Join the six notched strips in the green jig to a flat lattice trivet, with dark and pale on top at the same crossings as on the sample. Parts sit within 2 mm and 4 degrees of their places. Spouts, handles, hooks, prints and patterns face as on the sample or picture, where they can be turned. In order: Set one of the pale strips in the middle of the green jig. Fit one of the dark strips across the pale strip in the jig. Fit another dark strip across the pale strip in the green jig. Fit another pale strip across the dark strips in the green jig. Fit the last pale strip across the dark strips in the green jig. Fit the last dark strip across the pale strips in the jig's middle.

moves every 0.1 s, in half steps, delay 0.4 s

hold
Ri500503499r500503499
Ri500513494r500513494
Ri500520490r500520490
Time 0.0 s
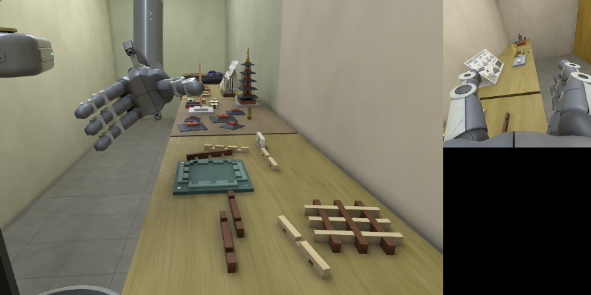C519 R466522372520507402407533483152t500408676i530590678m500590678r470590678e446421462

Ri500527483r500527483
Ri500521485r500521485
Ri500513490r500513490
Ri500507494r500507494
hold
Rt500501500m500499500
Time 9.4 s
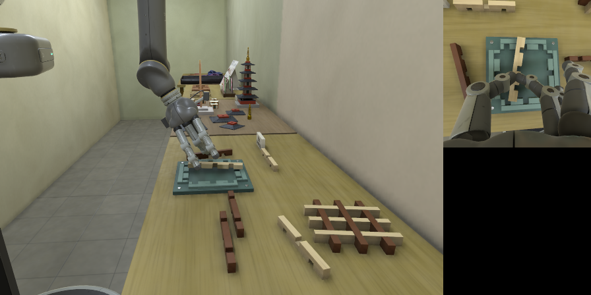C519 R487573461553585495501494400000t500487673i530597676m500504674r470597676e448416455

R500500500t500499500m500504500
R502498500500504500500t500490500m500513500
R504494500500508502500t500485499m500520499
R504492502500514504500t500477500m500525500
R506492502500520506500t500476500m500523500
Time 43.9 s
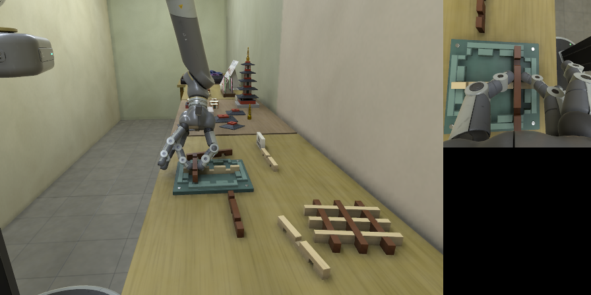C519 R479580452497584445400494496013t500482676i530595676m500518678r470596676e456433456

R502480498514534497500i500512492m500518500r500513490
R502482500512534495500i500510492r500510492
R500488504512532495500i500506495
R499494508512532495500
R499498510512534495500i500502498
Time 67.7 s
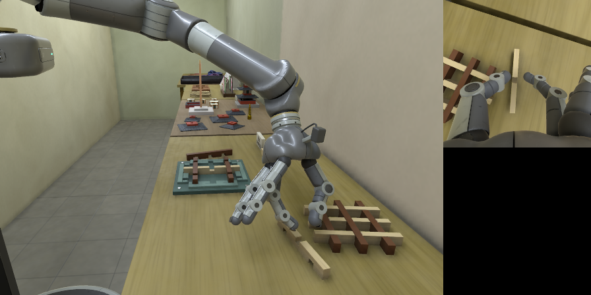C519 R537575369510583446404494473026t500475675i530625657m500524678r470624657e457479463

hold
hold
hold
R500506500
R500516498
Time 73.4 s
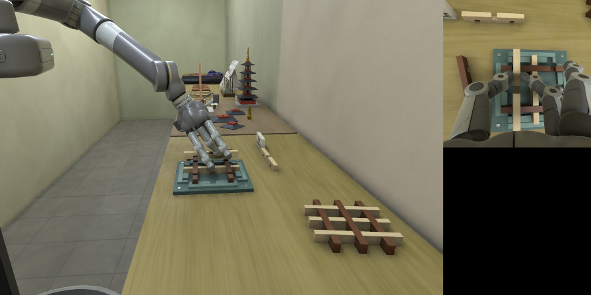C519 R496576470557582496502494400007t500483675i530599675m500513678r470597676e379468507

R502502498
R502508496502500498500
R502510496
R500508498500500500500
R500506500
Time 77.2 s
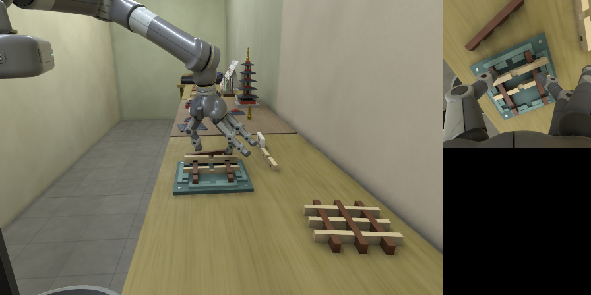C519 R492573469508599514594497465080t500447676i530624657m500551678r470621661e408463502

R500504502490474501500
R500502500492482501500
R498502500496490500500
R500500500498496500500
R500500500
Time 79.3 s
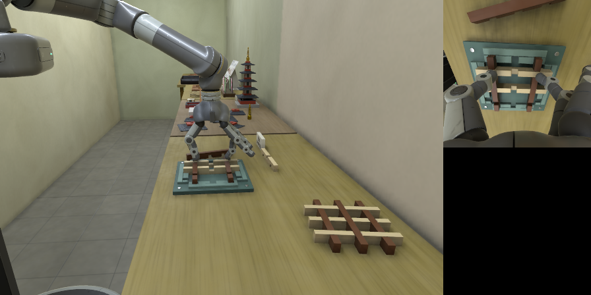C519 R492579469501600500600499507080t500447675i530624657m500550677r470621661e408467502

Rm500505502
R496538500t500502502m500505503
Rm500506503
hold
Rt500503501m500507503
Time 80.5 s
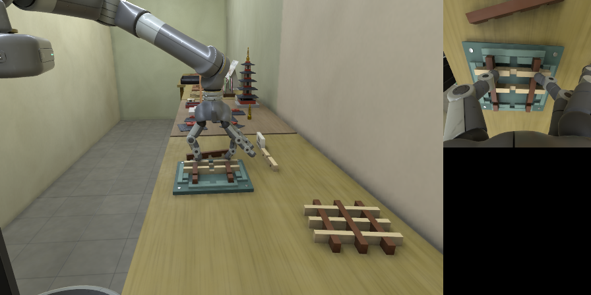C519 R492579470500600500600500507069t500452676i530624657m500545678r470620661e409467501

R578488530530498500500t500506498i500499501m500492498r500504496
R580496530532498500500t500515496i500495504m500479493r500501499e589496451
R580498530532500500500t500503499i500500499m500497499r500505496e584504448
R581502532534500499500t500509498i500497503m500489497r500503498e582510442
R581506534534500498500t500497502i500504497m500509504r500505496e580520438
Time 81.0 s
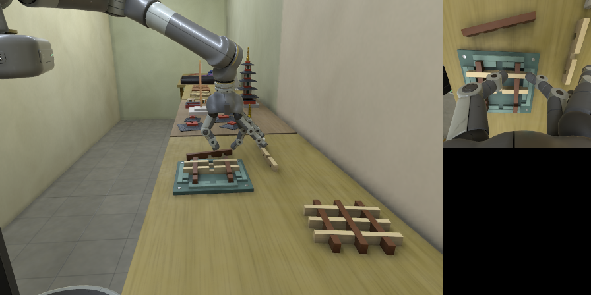C519 R504571475501599516600498507033t500470676i530624657m500526678r470620661e418460497

R576510530532500498500r500504496e570528439
R570516527528500498500i500502498r500503497
R558524524522502498500
R544528519516502499500r500504496
R529526514512500499500
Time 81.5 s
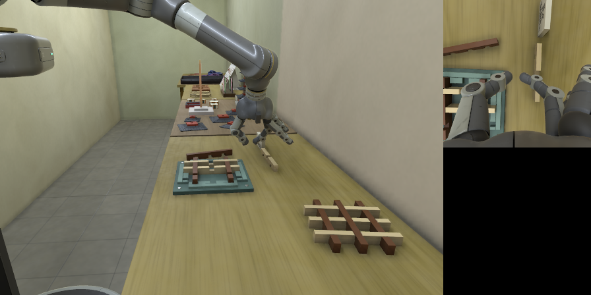C519 R527571485500590544600496508017t500477675i530624658m500518676r470623659e441462482

R519520507508500497500
R510514503504502498500
R504506504
R502504502
R500502500502500500500
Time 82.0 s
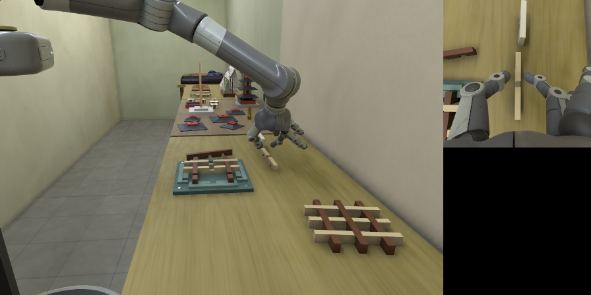C519 R539577490500582558600495507026t500474676i530625657m500523678r470622659e454472467

hold
hold
hold
R500508500
R500516498
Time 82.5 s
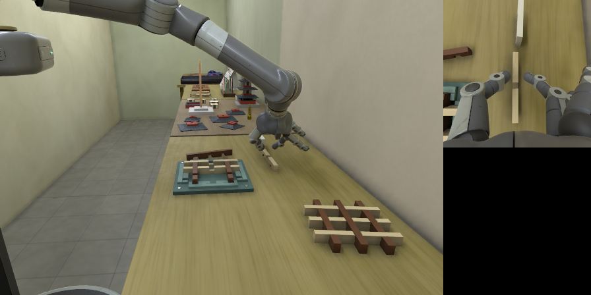C519 R540579491501581559600494507026t500474676i530625657m500523678r470622659e456474466

R500522498
R500526500
R500524500e496520498
R500518500
R498512500
R500506500
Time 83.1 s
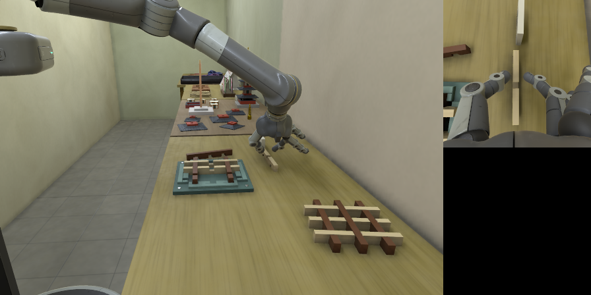C519 R540582490501580559600495507026t500474676i530625657m500523678r470622659e456476464

hold
hold
hold
Rt500505500m500495500r500503497
hold
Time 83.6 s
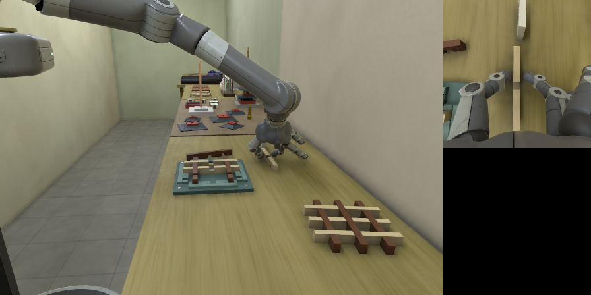C519 R540586490501580559600494507026t500474676i530625657m500523678r470622659e456480463

Rt500505500m500494500
Rt500505500m500494500r500503497
Rt500505500m500494500
Rt500505500m500494500
Rt500504498i500499501m500493497
R500500500498500500500t500512495i500494505m500481491r500501499
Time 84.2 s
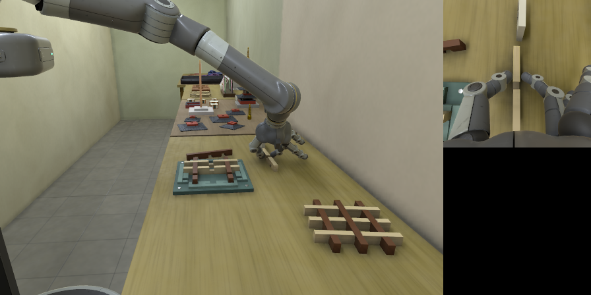C519 R540586490501580559600494507016t500479676i530625657m500518678r470621660e456480463

Rt500520490i500493506m500469483r500497502
Rt500522490i500492506m500467482r500494505
R500494498t500522490i500492506m500467482r500494505
R498480498i500492506r500495503
R494464496500504500500i500492505r500496503
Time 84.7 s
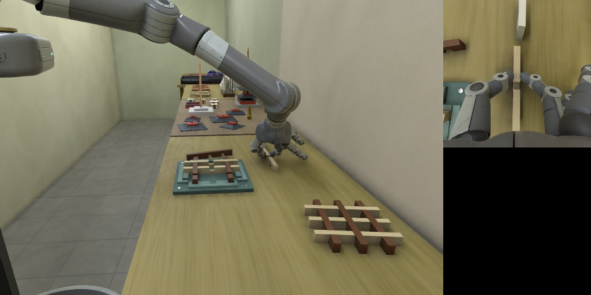C519 R540586490501581559600494507008t500482676i530622660m500514678r470619662e456480464

R487450491500510500500i500492505r500496503
R483446483500518500500i500492505r500495503e473446542
R474454476500526500500i500492505r500498501
R468470470500530500500i500492505
R466482468500532502500i500494503r500498501
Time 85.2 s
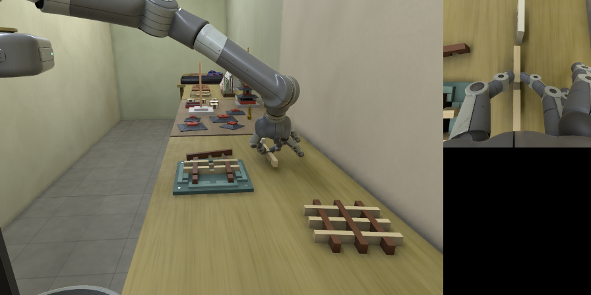C519 R540581490502581559600494504007t500483675i530609669m500514678r470610669e455476466

R465490466500534502500
R465494466500534500500r500496502e459476537
R465498466500534500500i500497501r500496502e457484537
R466500468500534500500
R465502466500534502500r500496502
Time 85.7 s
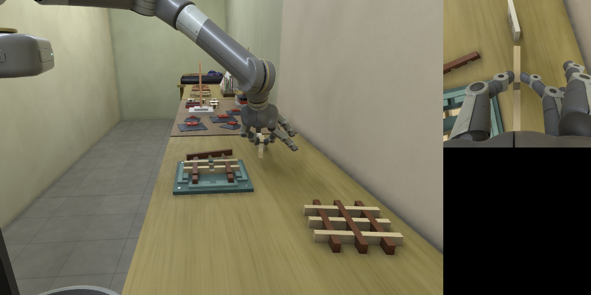C519 R532571482518581556597494477007t500483675i530598675m500514678r470606671e446461477

R465502466498534502500
R466500468498534500500
R464500469500536500500r500497501
R464500469500536500500
R466500468500534500500
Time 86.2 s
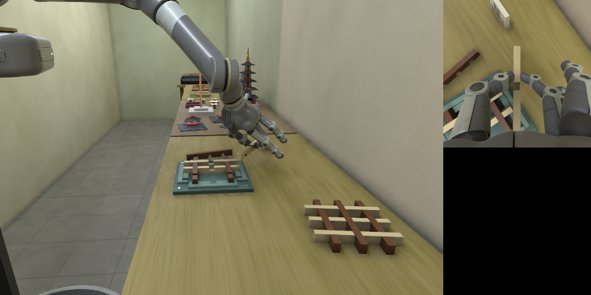C519 R523571472536581547584495446007t500483675i530595676m500514678r470600674e436456486

R468500468500534500500r500498501
R468500468498534500500
R466500468498534500500
R466500468500534500500
R465502466500534500500
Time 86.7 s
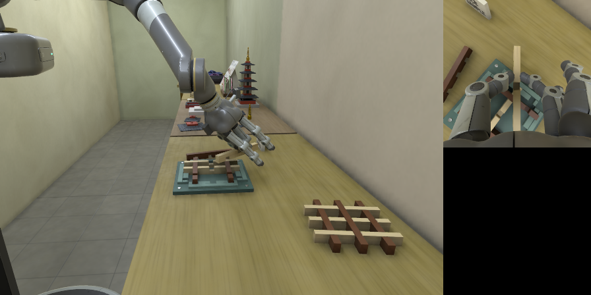C519 R513571463549581532561494421007t500483675i530595676m500514678r470596676e425452493

R465504466500536500500
R468506468500534500500
R470506472498530500500
R474512476498526500500
R478518478498520500500
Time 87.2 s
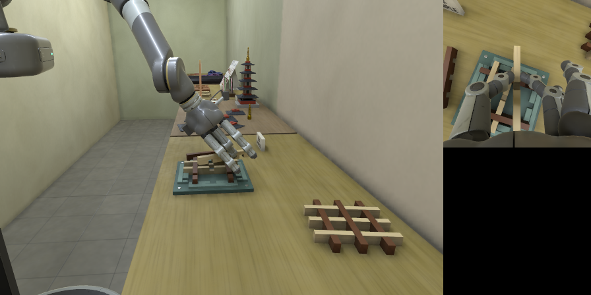C519 R504571453557581514531494405007t500483675i530595676m500514678r470595676e415450497

R483520481500514500500
R489518489500510500500
R496514494
R498508498
R500504500
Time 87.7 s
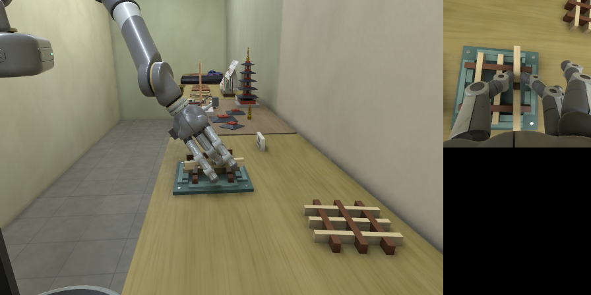C519 R497574446559581499507494400007t500483675i530595676m500514678r470595676e409450500

hold
R500500500500502500500
hold
hold
R500502498
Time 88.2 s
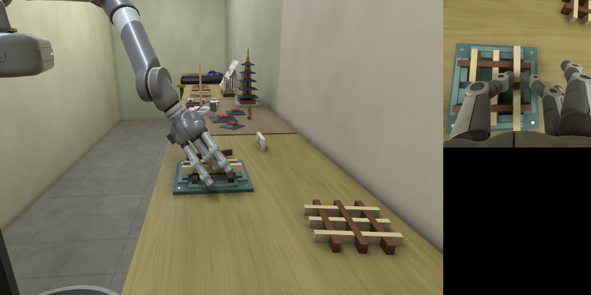C519 R496577445559581497504494400007t500483675i530595676m500514678r470595676e408453501

R500506498502500502500
R500508498
R502508498
R500508498
R500506500
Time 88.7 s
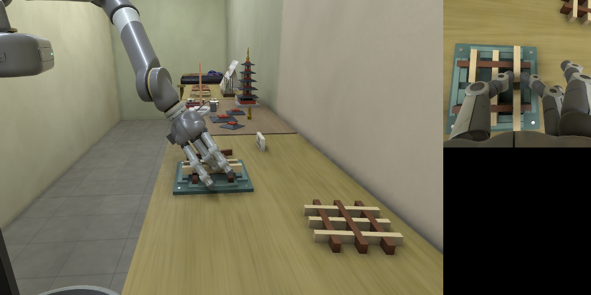C519 R495577444559581497503494400007t500483675i530595676m500514678r470595676e408453501

hold
hold
hold
Rt500511496m500482493
R500498500t500499500m500499500
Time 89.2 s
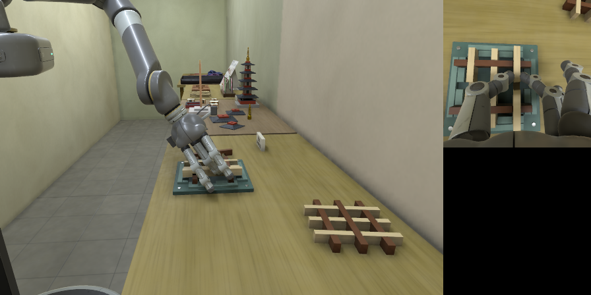C519 R496579444558581498503495400007t500483675i530595676m500514678r470595676e410454500

Rt500498500m500501500
R500498500500498500500t500498500m500502500
R500494500500492502500t500497499m500503499
R500490498498486506500t500492500i500509496m500508499r500509496
R502486498499478510500t500484500i500519490m500517499r500517491
R504482498499470512500t500478500i500519489m500523500r500517490
R502482496499468512500t500474500i500514490m500526500r500514491
R502482498499466514500t500480500i500510492m500519500r500511491
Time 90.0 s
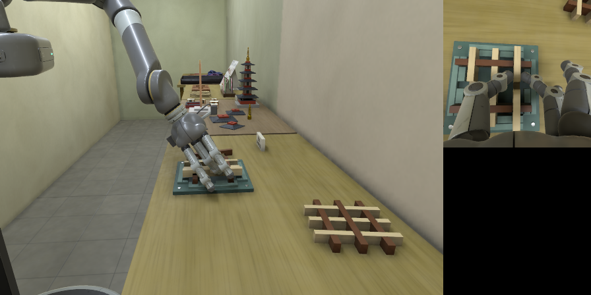C519 R496579444558581499506495400014t500480676i530595676m500517678r470595676e410454500

R502484498497466514500i500509492m500511500r500510491
R500488498497466514500i500507494r500508493
R500492498495466512500
R500496498495466512500
R500498500493466513500
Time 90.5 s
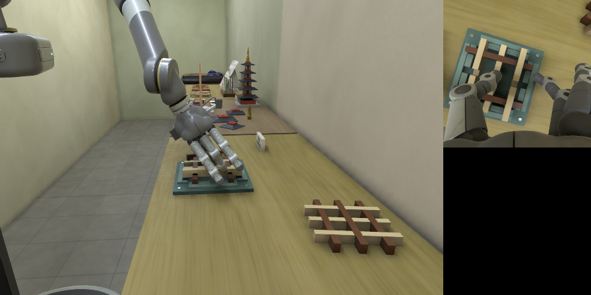C519 R496574444547587512533495406071t500453676i530617663m500547678r470616664e420447495

R498498498493466513500
R498498500493466511500
R498500500491466511500
R498500500491466511500
R498500502491466509500e504500498
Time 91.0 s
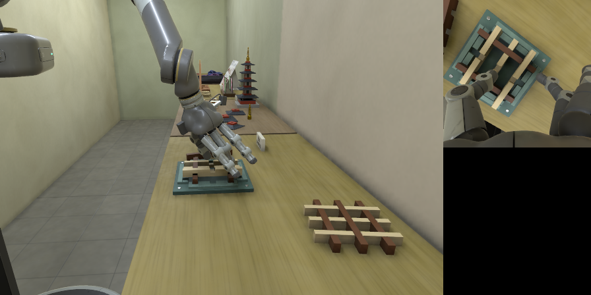C519 R495573444531593520563496422080t500447676i530624657m500551678r470624657e429442488

R498500500488466507500
R498500500488466507500
R500500502488468507500
R500500500486468507500
R498502502486466505500
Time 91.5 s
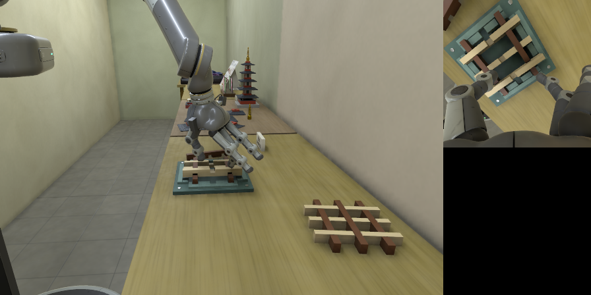C519 R494572444515597519585497447080t500447676i530624657m500551678r470624657e433440485

R498502502486466503500e489510511
R498502502486466503500
R500504502488466503500
R500504500490474501500
R500502500492482501500
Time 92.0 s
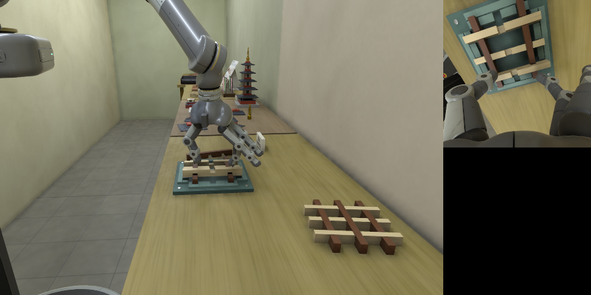C519 R494573444504599511598498478080t500447676i530624657m500551678r470624657e432441486

R500500500496490500500
R500500502498496500500
hold
R500500500
hold
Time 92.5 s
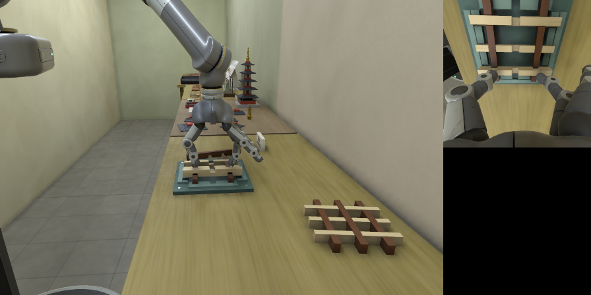C519 R493573444501600501600499506080t500447676i530624657m500551678r470624657e429443488

hold
R500504500
R500514500
R500518500
R500516500
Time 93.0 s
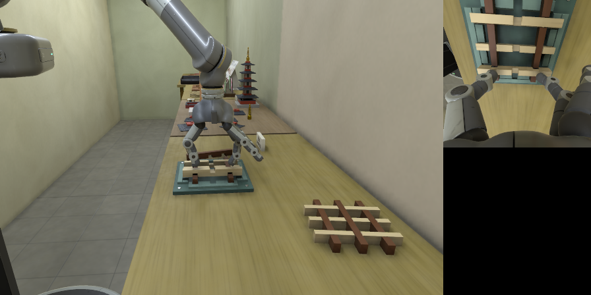C519 R493574444501600500600499507080t500447676i530624657m500551678r470624657e429443488

R500514500
R500514500
R500516498
R500514498
R500514500
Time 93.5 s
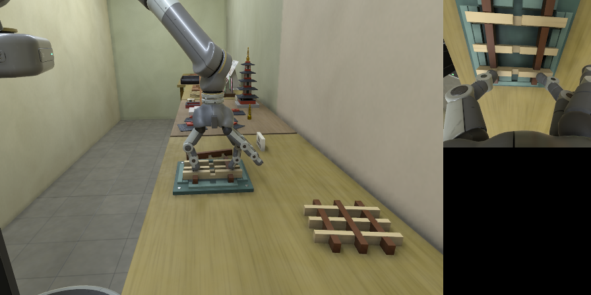C519 R493577444501600500600499507080t500447676i530624657m500551678r470624657e430445488

R500520500
R500526500
R498530500
R498532500t500501501m500502502
R496534500t500502501
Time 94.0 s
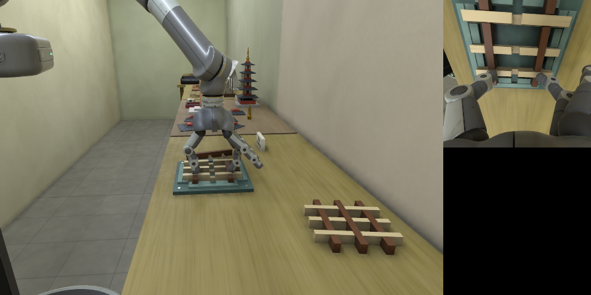C519 R494579444501600500600499507081t500446675i530624657m500550677r470624657e431447488

R496536500m500503503
Rt500503502
hold
Rm500504503
Rm500504503
R502504500t500510501m500492502
R498508500t500512500m500488501
R496498506500504498500t500512500
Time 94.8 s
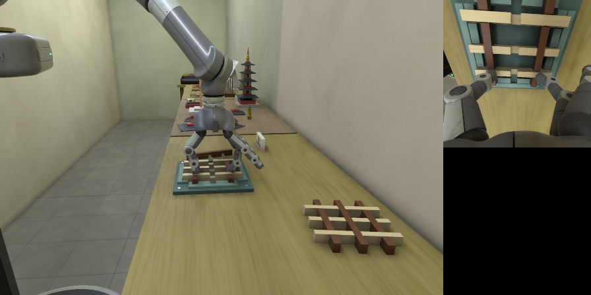C519 R494579444500600500600500507081t500445676i530624657m500549677r470624657e432447488

R493474515500510498500t500512499m500488499
R500458526502516498500t500512500m500488500
R499462538502524498500t500512500m500488500e463484519
R497478546502530496500t500512500m500488500e458500525
R498490550502534496500t500505500m500499500e460508525
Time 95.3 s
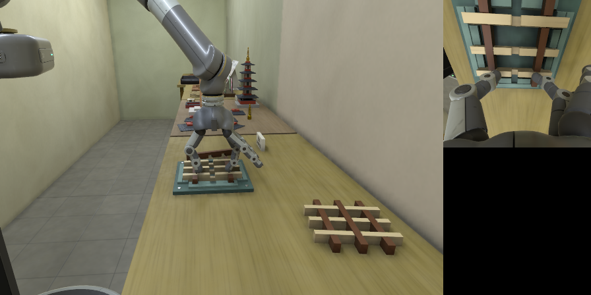C519 R493578445501600500600499505060t500456676i530624657m500540678r470624657e431446488

R500494550502534496500t500510497i500497502m500486496r500497503e464514523
R500498550502534496500t500504500i500501500m500496500r500501500
R500500550502534496500t500504500
R500500548502534496500t500505499i500500501m500494498r500499500
R500500548500534496500t500514495i500493506m500479492r500495504
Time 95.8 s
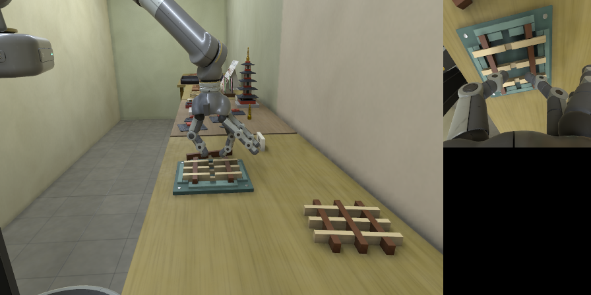C519 R493570457505600501597496478033t500470676i530624657m500526678r470624657e421443493

R498500550500534494500t500502499i500499501m500497499r500501499
R498502550500534494500t500497502i500503497m500509504r500503497
R500500550500534496500i500505496m500513505r500503497e461530517
R500500548500534496500i500505496r500505496e463530515
R500502550500534494500r500505496e465530513
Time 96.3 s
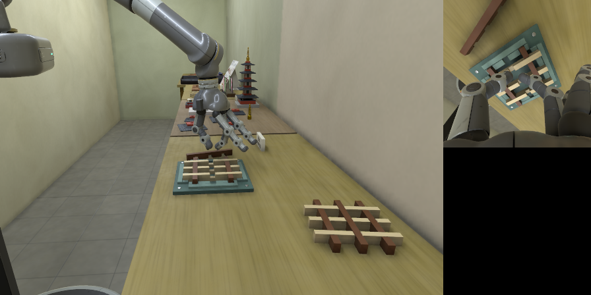C519 R493570471509600499585492447004t500482673i530619662m500509673r470618663e410447499

R500504550500534494500i500502498e469532510
R498506552500534496500r500505496e469538510
R500510550498532496500i500502498e473540508
R499516546498530496500
R499520540500526496500
